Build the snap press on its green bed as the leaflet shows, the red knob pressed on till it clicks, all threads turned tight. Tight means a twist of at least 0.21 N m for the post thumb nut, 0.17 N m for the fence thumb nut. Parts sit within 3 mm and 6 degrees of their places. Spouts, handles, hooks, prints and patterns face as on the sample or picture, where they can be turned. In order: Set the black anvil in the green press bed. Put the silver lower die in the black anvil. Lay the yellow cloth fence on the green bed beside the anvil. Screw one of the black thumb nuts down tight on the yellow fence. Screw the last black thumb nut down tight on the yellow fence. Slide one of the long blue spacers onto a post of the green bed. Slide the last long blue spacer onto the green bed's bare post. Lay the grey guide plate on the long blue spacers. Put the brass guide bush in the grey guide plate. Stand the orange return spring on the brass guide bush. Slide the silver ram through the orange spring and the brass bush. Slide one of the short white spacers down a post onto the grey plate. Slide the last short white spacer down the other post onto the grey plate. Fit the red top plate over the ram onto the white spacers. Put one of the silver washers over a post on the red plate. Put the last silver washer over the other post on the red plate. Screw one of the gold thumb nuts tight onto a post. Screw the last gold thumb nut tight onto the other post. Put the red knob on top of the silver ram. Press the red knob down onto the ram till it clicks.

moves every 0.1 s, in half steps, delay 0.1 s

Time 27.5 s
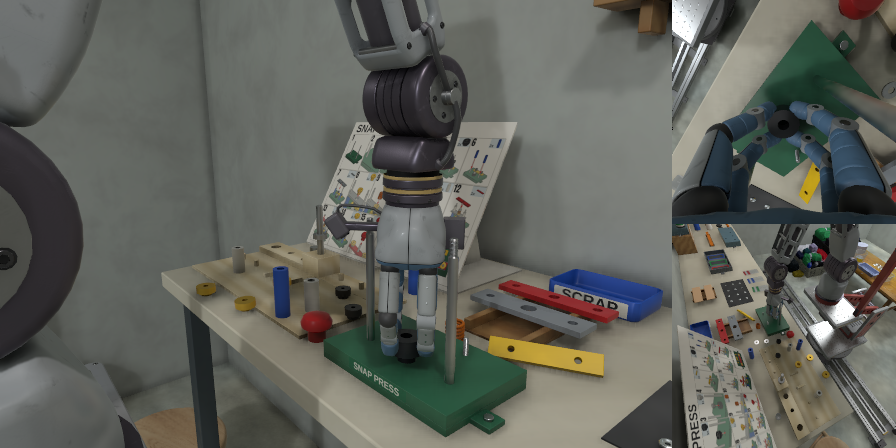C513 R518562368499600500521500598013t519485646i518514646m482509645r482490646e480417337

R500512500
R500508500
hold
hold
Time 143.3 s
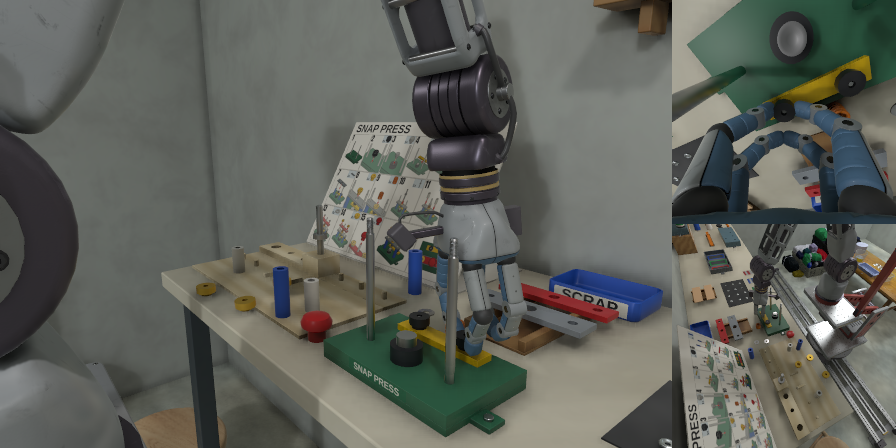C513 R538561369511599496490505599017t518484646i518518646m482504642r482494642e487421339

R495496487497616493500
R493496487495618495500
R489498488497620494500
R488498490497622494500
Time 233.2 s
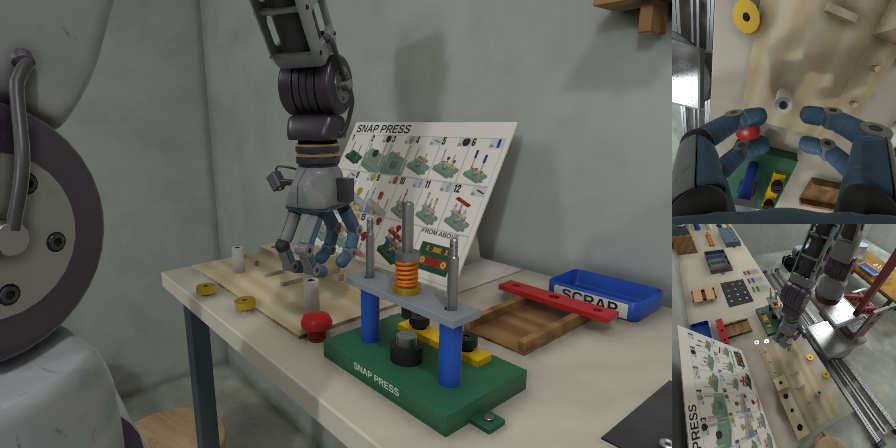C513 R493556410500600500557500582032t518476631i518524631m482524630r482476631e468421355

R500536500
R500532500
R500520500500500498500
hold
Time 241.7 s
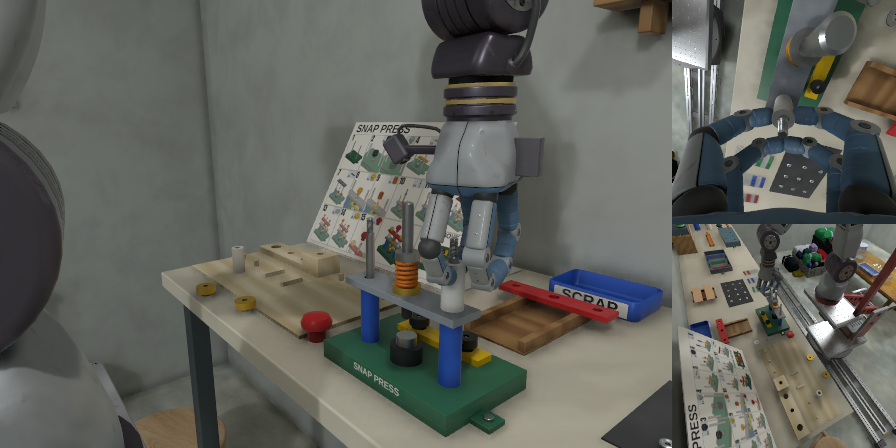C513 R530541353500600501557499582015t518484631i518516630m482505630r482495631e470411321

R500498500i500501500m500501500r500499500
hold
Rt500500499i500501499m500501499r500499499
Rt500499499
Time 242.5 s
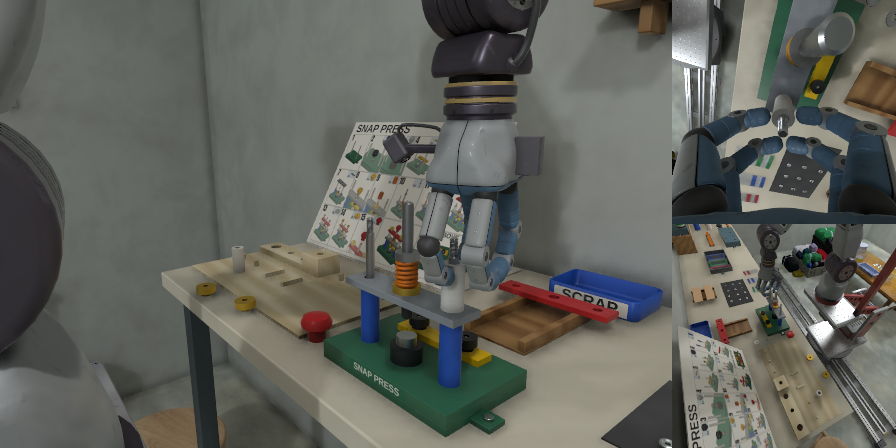C513 R530541353500600501557499582027t518478631i518522631m482511631r482489631e470411321

Rt500501500i500500501
Rt500504500i500496500m500501500r500499500
R500490500t501500500i500499500m500503500r500497500
R500474500
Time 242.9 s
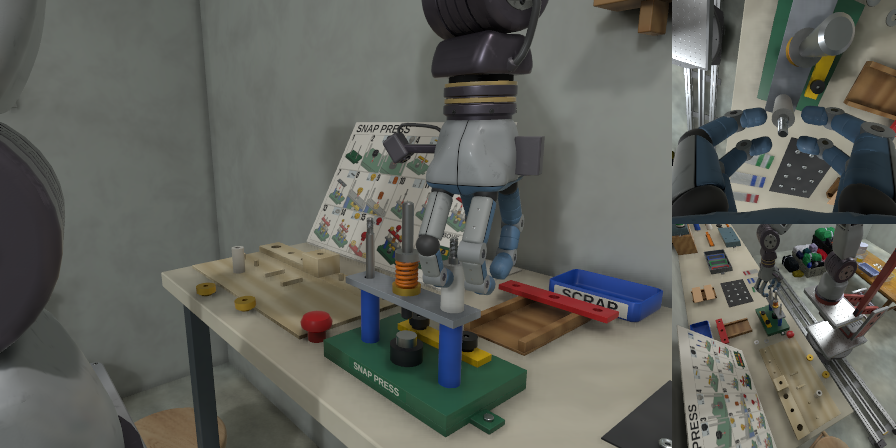C513 R530541353500600501557499582032t518477631i518525631m482522631r482478631e470411321

R500448500
R500424502
R490412512
R479416528
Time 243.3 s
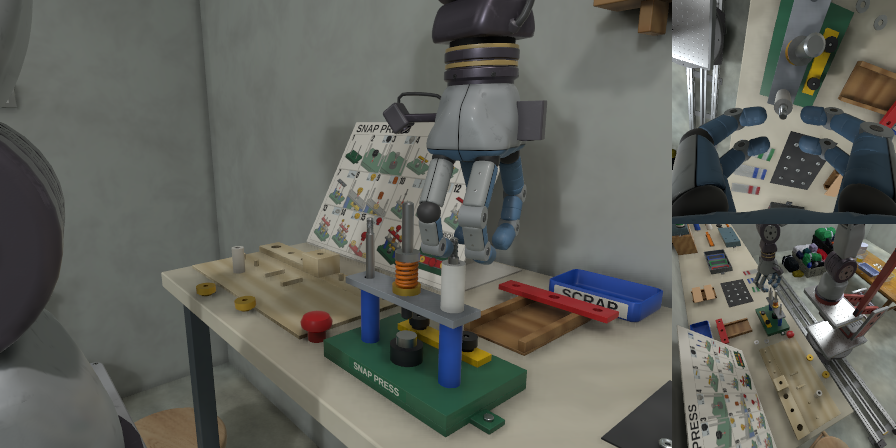C513 R530531353500600501557499582033t519476631i518524631m482524631r482476631e464410318

R465442552
R452474570500498502500
R441502587500496502500
R435518594500496502500
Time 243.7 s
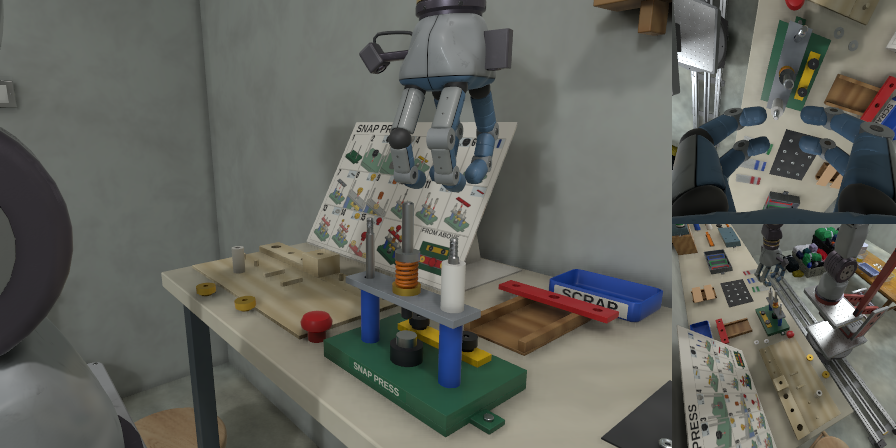C513 R524519363500600500557499582033t519476631i518524631m482524631r482476631e456408316

R431526597500494500500
R431526599502494500500
R431526599502492502500
R433526598502492502500
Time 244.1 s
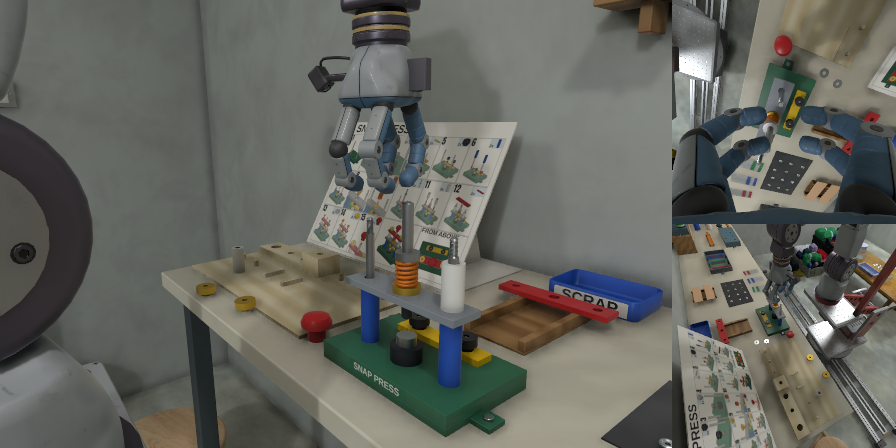C513 R510523382501600500554500584033t519476631i518525631m482524631r482476631e457409322

R433528598500494502500
R431528599500494500500
R431528599500494500500
R431526597502492502500
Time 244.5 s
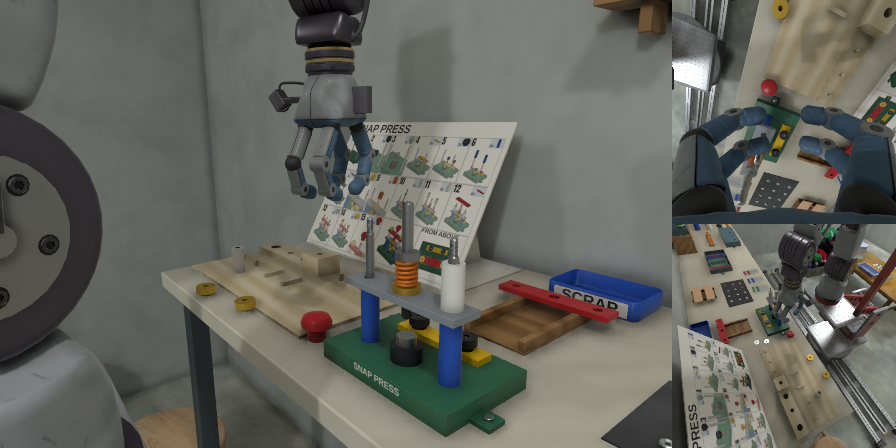C513 R497529402500600500550500587033t519476631i518525631m482524631r482476631e459411333

R433526598502492502500
R433526598502492502500
R433526598500494500500
R433526596500494500500
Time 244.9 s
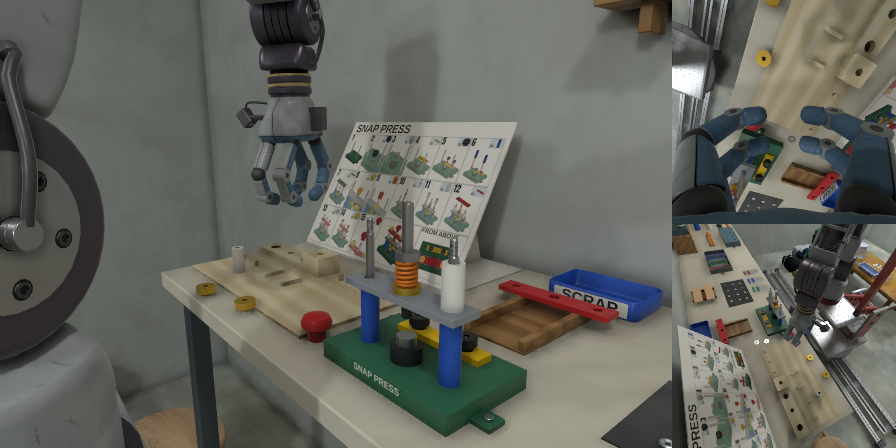C513 R483534421500600500545500589033t519476631i518525631m482524631r482476631e459416348

R431526597502494502500
R433526596502494502500
R435532594
R438544591500496500500
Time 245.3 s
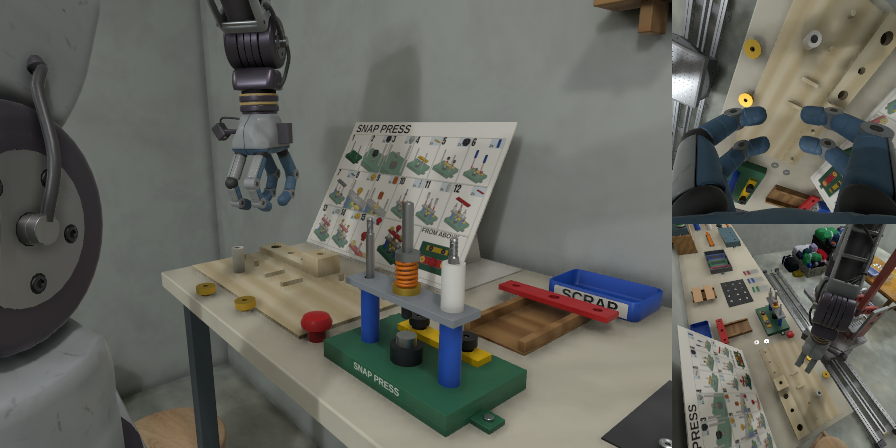C513 R469539441500600500541500591033t519476631i518525631m482524631r482476631e456423363

R451556573
R467566549
R483560526
R492546512
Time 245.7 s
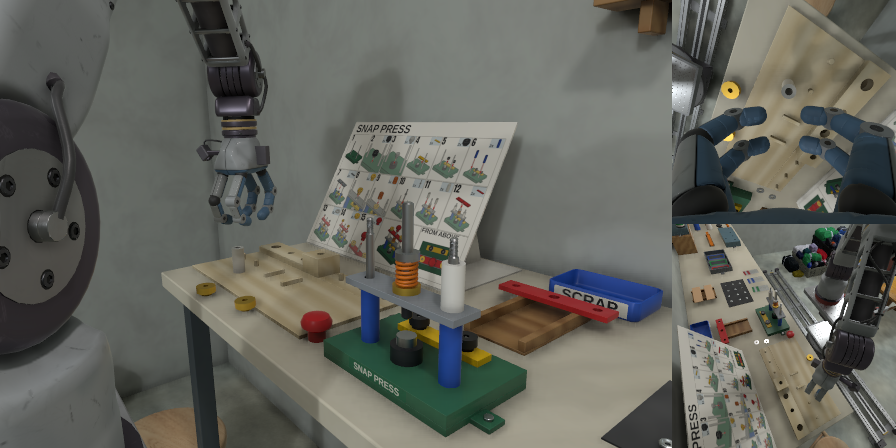C513 R459550456500600499540501592033t519476631i518525631m482524631r482476631e452433378

R498524502
hold
hold
hold
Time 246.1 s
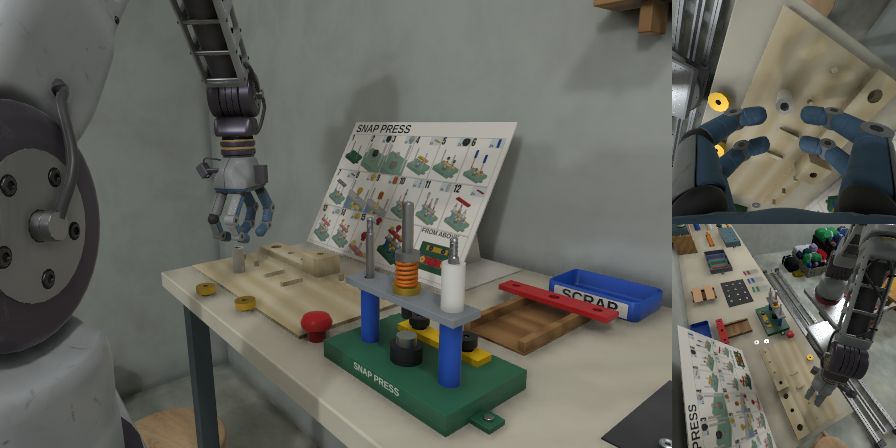C513 R458556457500600500540500592033t519476631i518525631m482524631r482476631e452437381

hold
R502506502500494500500
R503510506500486500500
R503514506500476500500
R503514506500470500500
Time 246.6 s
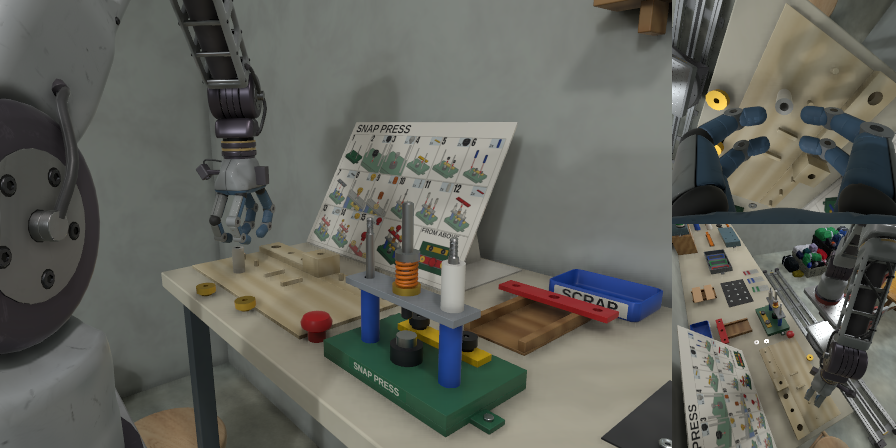C513 R458557457500600500537500593033t519476631i518525631m482524631r482476631e452437382

R503516504500468500500
R503518504500470500500
R500522502500480500500
R500526500500490500500
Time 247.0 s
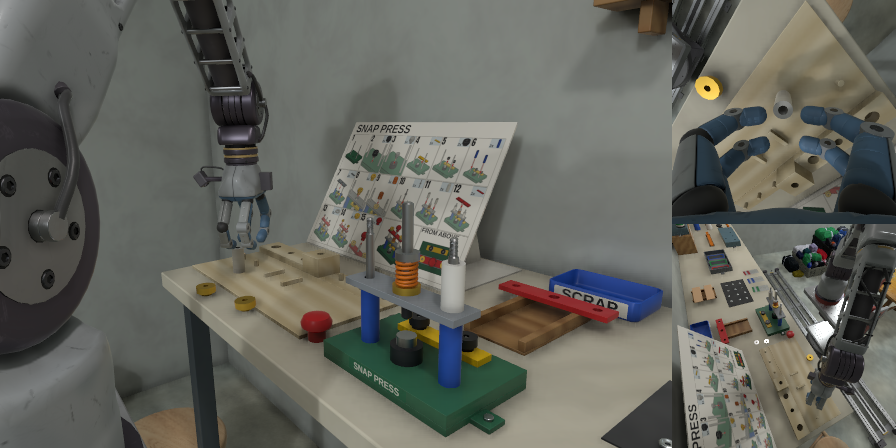C513 R459560458500600500515500599033t519476631i518525631m482524631r482476631e453439384

R500522500
R500516500
hold
hold
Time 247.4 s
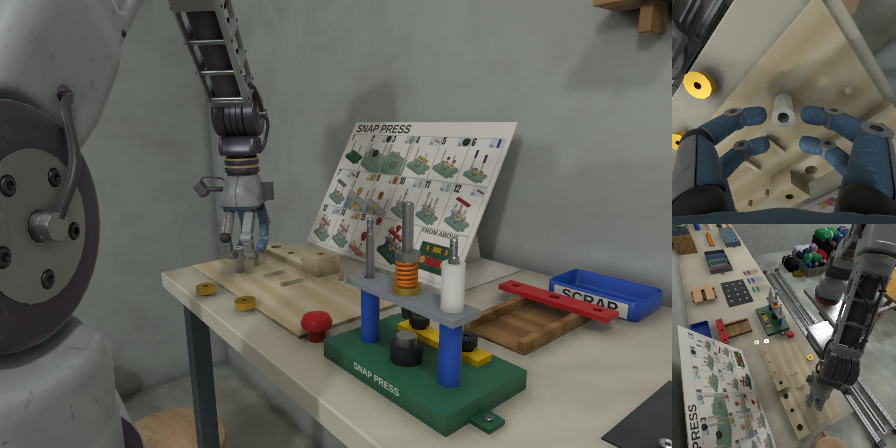C513 R459564459500600500511500599033t519476631i518525631m482524631r482476631e453441386

R500500500
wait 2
Rt499504500i500496500m500496500r500504500
R500502500t499506500i500495500m500495500r500505500
Ri500495500m500495500r500505500
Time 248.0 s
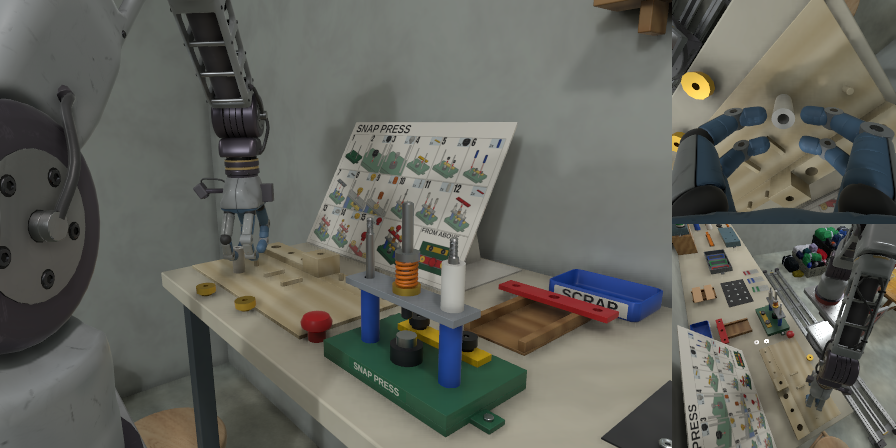C513 R459565459500600500511500599031t519477631i518524631m482524631r482476631e453441386

Rt500503500i500495500m500495500r500505500
Ri500495500m500495500r500505500
Rt500502500i500495500m500495500r500505500
Rt500503500i500499500m500495500r500506500
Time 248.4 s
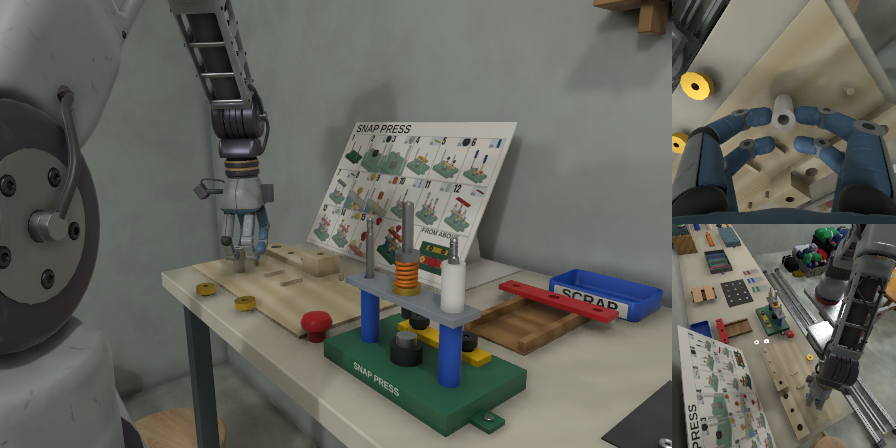C513 R459565459500600500511500599020t518482631i518518631m482517631r482483631e453441386

Rt500498500m500495500r500506500
Rm500495500r500506500
Rm500495500r500506500
Rm500495500r500506500
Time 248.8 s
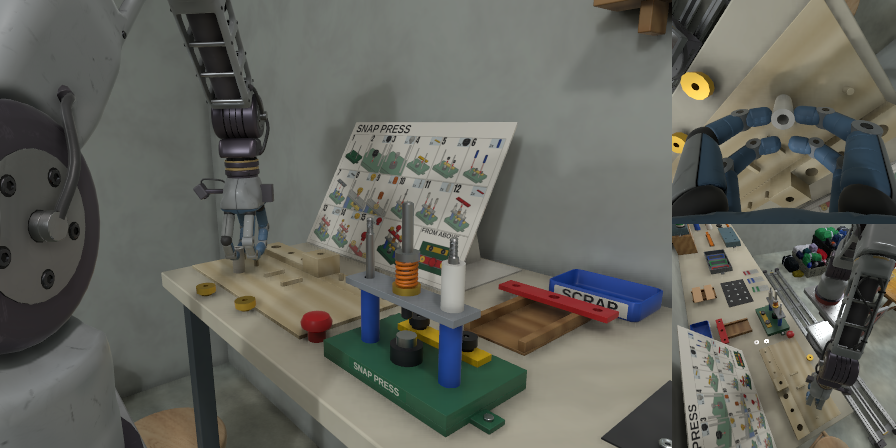C513 R459565459500600500511500599020t518481631i518517631m482512631r482489631e453441386

Rm500495500
Rt500503499i500498499m500499499r500501499
Rt500506498i500494497m500496497r500505496
Rt500504500i500498500m500498500r500502499
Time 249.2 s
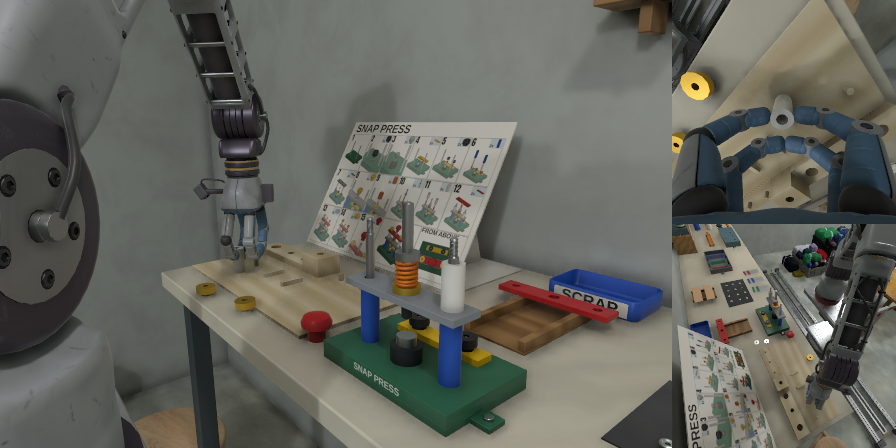C513 R459565459500600500511500599020t518481631i518517631m482507631r482494632e453441386

Rt500503500i500498499m500498499r500502499
Rt500505498i500494497m500494497r500506497
Rt500507497i500490495m500491494r500510494
Rt500507496i500489494m500490494r500511493
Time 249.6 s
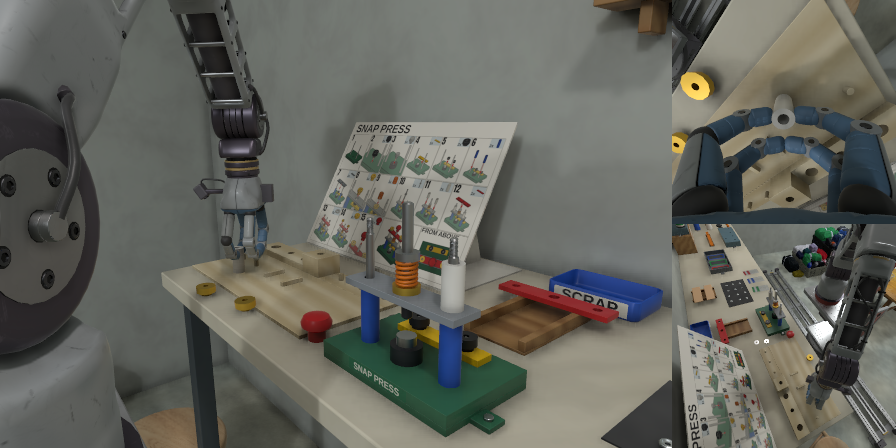C513 R459565459500600500511500599017t518484631i518516631m482507630r482494631e453441386

Rt500508496i500488494m500489494r500511493
hold
R502492498
R505478493r500511494
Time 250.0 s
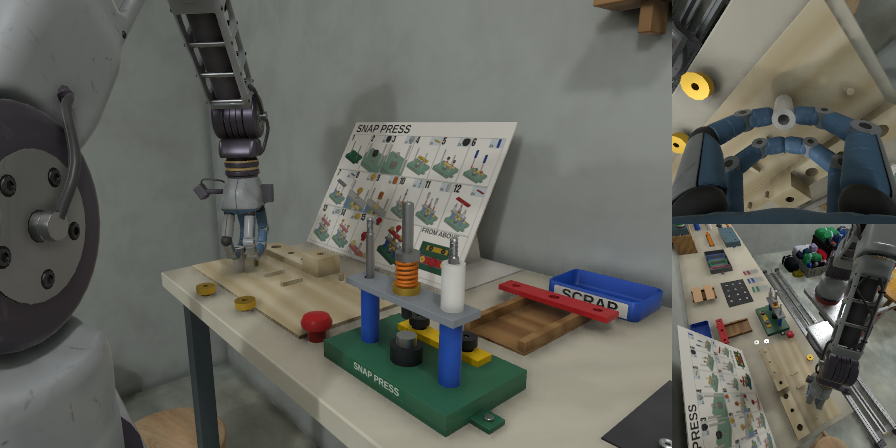C513 R459565459500600500511500599015t518485630i518516630m482506630r482495630e453441386

R515462481500496500500
R527452462500492500500
R540444443500484500500
R549442427500474500500
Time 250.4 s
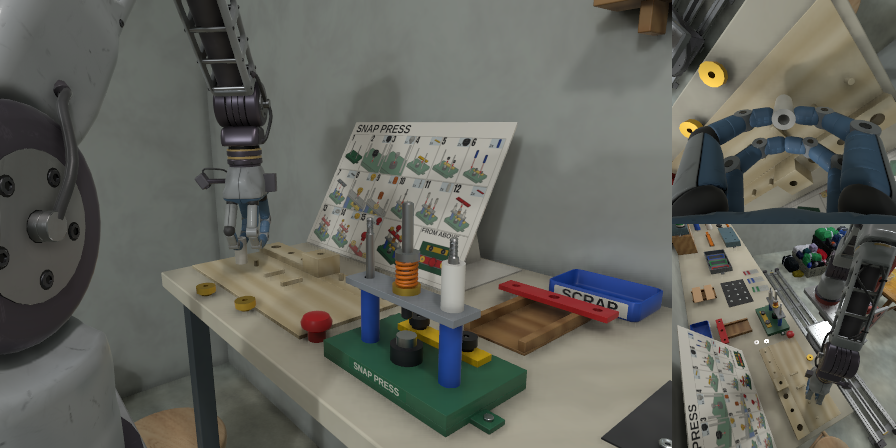C513 R462559455500600500509500600015t518485630i518516630m482506630r482495630e454436381

R557444418498464500500
R561448413498456500500
R561450413498450500500
R561450413500448500500
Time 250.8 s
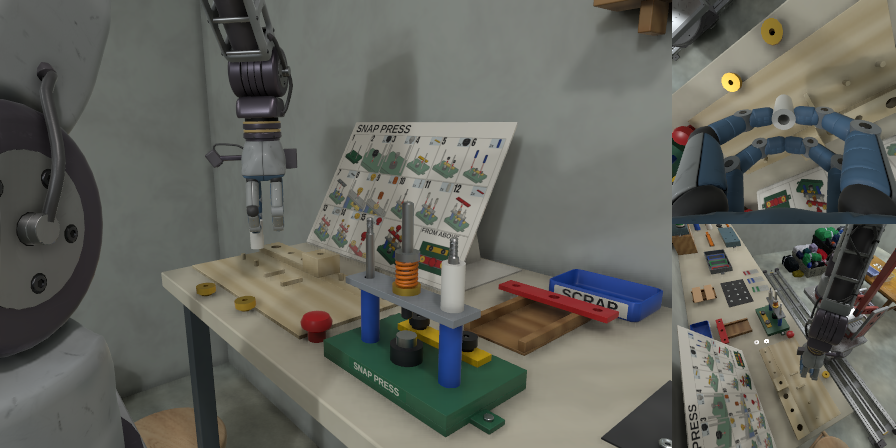C513 R472547439500600500485500599015t518485630i518516630m482506630r482495630e458425366

R561450413500448500500
R561448413500448500500
R561448415498446500500
R561450413498446498500
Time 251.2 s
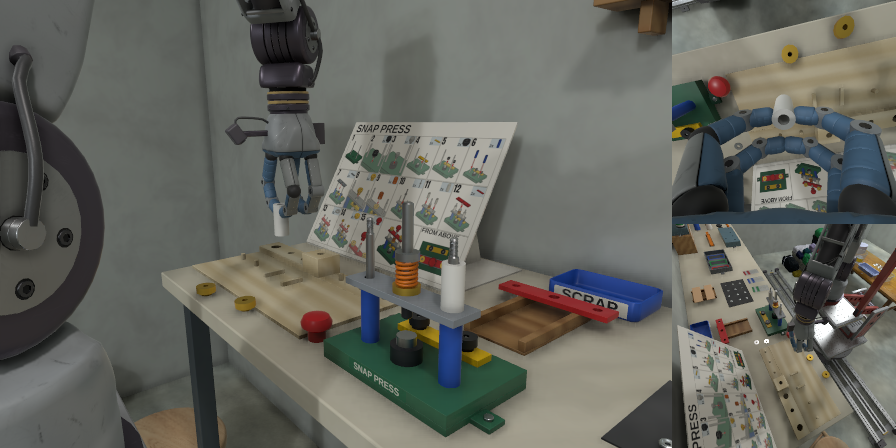C513 R485537421499600501451499587015t518485630i518516630m482506630r482495630e460417350

R561452413498448498500
R561450413500450500500
R561452415500456500500
R561454415498464498500
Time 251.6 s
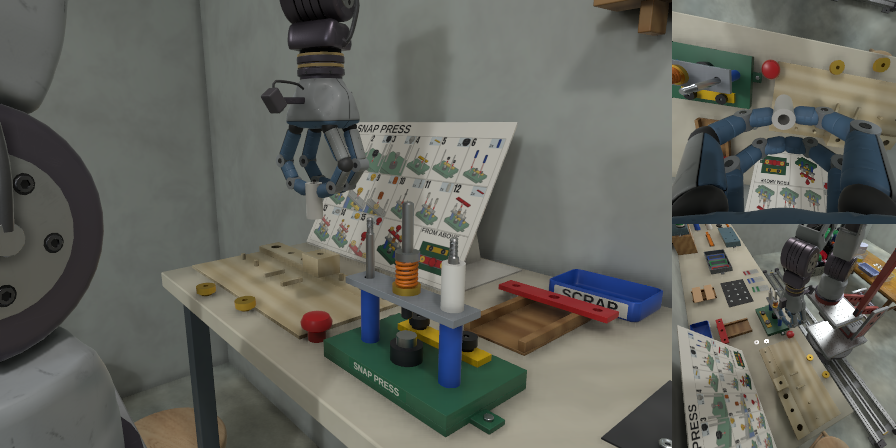C513 R497527404499600500424499564015t518485630i518516630m482506630r482495630e460412334

R556464422498476498500
R550478431498486500500
R535496448498494500500
R521510472
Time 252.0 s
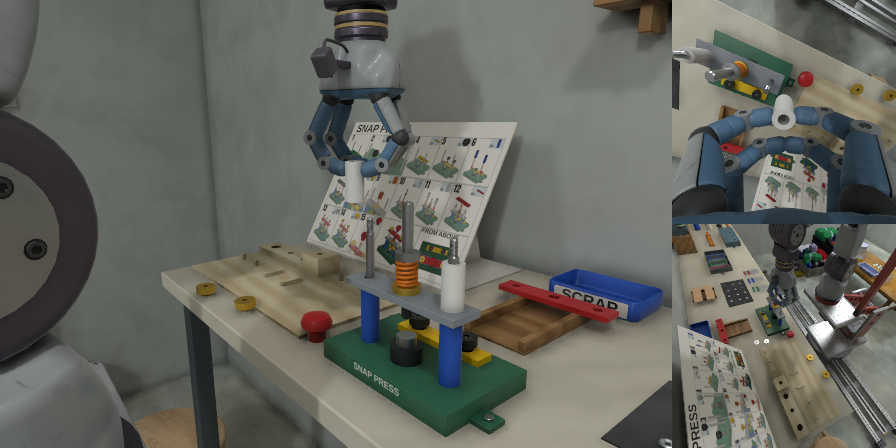C513 R508520388499600500413499549015t518485630i518516630m482506630r482495630e458409323

R508514490
R502510498
hold
R500500500
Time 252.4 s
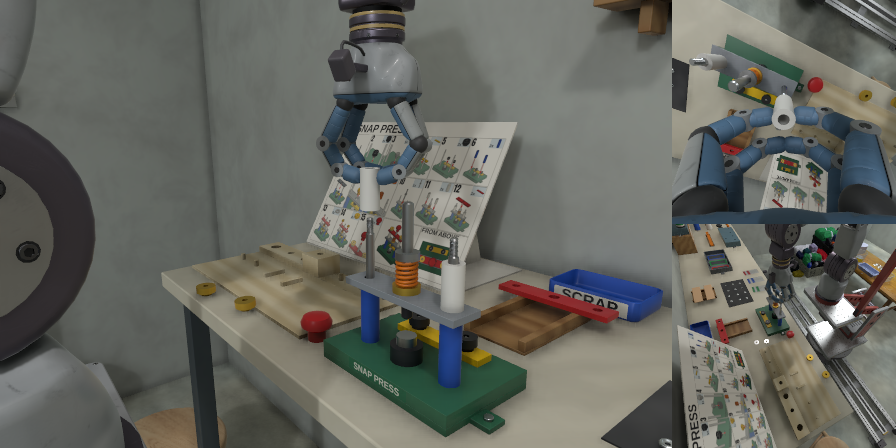C513 R511522384500600499412500548015t518485630i518516630m482506630r482495630e458409323

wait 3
R500502500
R500506500
R500508500
R502508500
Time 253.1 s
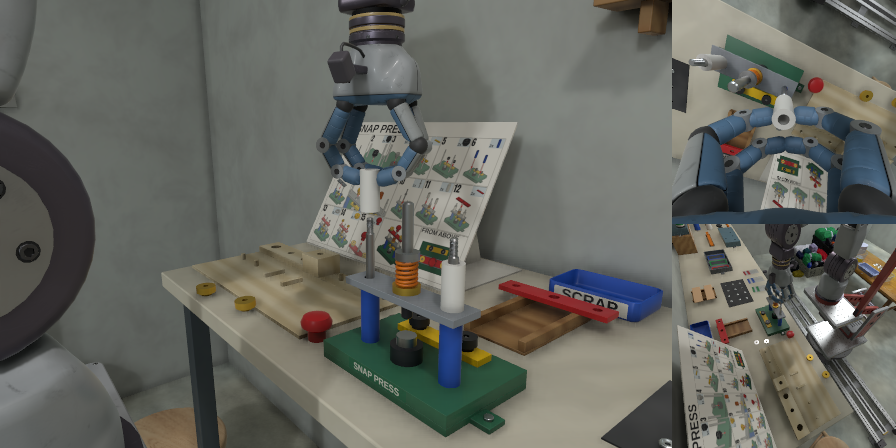C513 R511522384500600499412500548015t518485630i518516630m482506630r482495630e459409323

R502508500
R500510500
R500512500
R500512500
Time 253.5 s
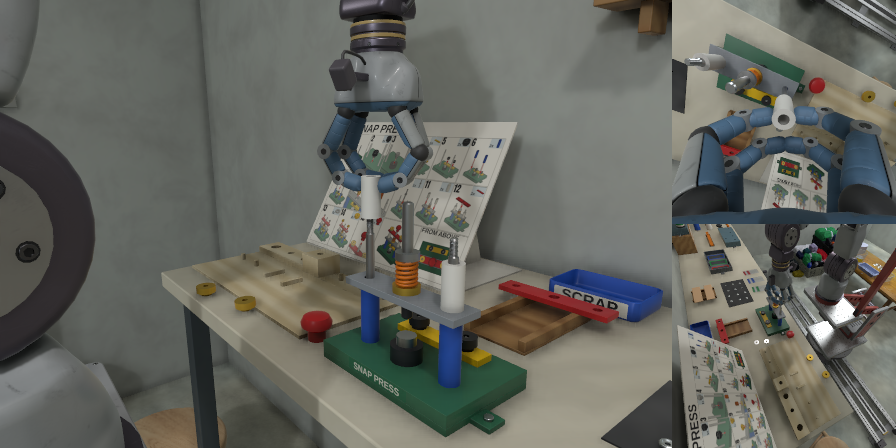C513 R511524384500600499412500548015t518485630i518516630m482506630r482495630e459410324

R500510502
R500506502502500500500
hold
hold
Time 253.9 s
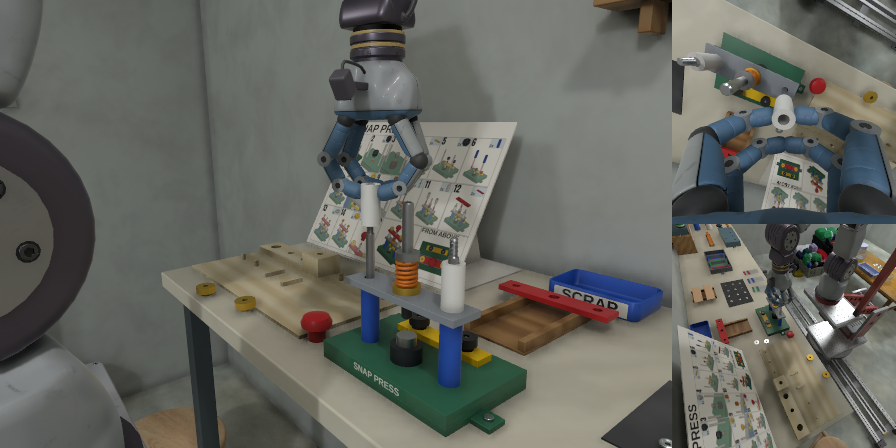C513 R511526384500600500412500548015t518485630i518516630m482506630r482495630e460410325

hold
R500512498
R500526500
R500542500
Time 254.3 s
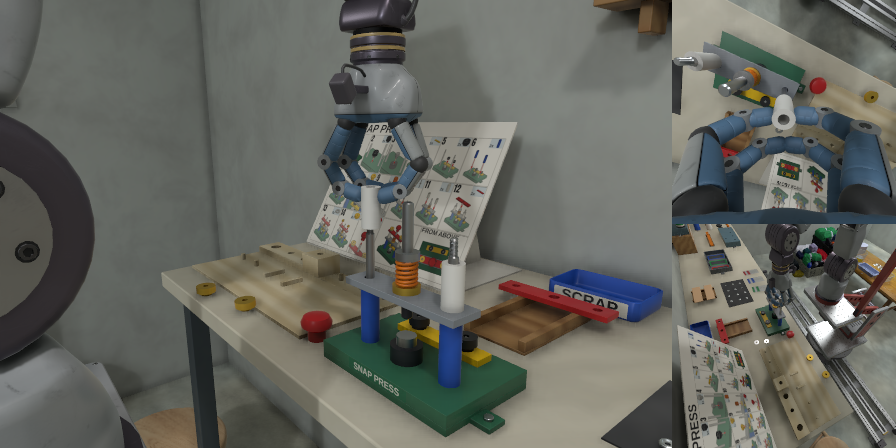C513 R511527384500600500412500548015t518485630i518516630m482506630r482495630e460410325

R500550500i499489495
R500554500
R500550500
R500536500
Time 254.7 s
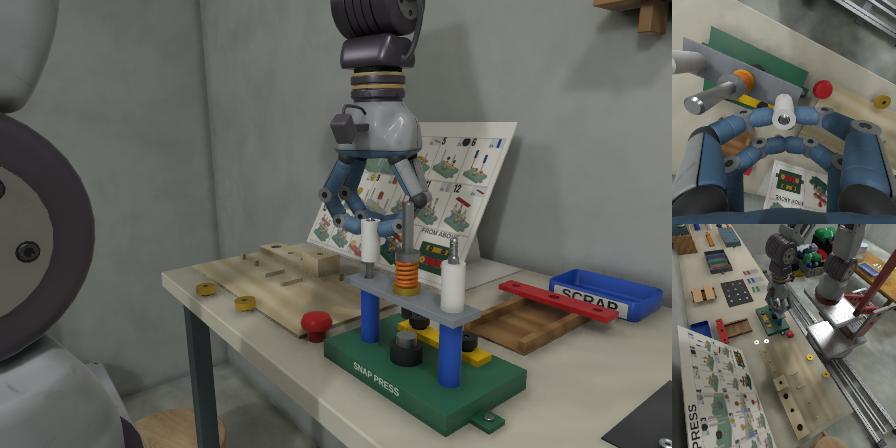C513 R511537384500600500412500548015t518485630i518516631m482506630r482495630e464411330

R500522500
hold
R500504500
hold
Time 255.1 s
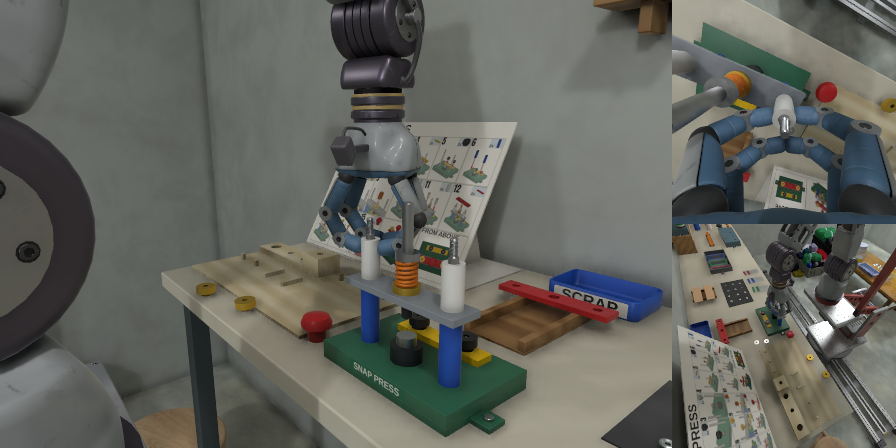C513 R511541384500600500412500548015t518485630i518516631m482506630r482495630e467412333

hold
Rt500504498i500494498m500494497r500506497
R500498500t500500501i500499500m500499500r500501500
Rt500499500i500501500m500501500r500499500
hold
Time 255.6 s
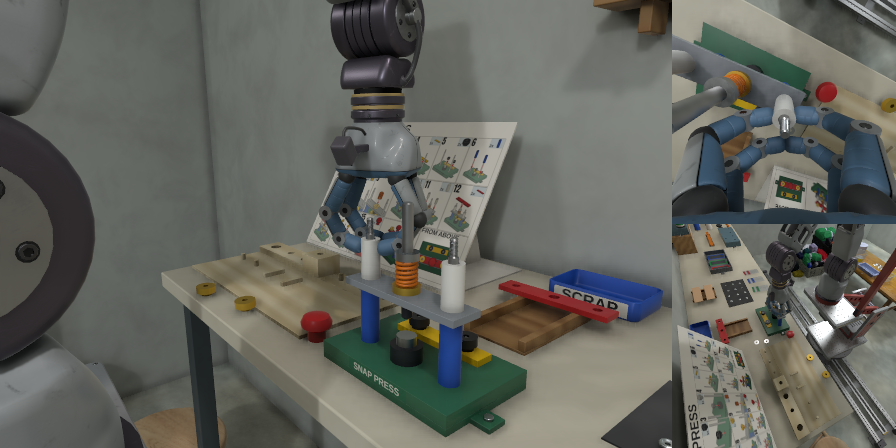C513 R511541384500600500412500548016t518484631i518517631m482507631r482495631e467412333

Rt500499499i500501499m500501499r500499499
Rt500499499
Rt500495500i500505500m500504500r500496500
Rt500493500i500508500m500511500r500489500
Rm500513500r500485500
Ri500504500
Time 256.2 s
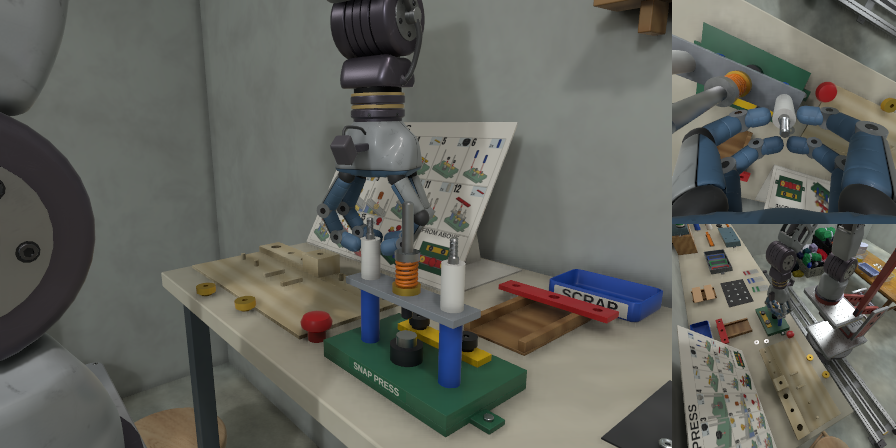C513 R511541384500600500412500548027t518479630i518522631m482512630r482490631e467412332

Rt500501500i500501500m500506500
Rt500503500i500497500m500501500r500498500
R500486500t500499500i500501500m500503500r500497500
R502470500t500495500i500504500m500506500r500494500
